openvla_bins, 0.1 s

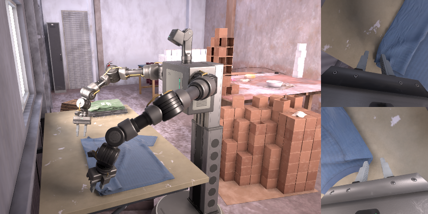R -527 184 1661, -4 98 -17, -99 -5 -10, 34. L -274 347 1082, -34 79 51, 75 -9 65, 34. Base. Camera 1467, 0 -96 -27

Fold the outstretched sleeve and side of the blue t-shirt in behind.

127 119 127 128 128 128 89 128 120 124 129 129 126 87 128 128 128
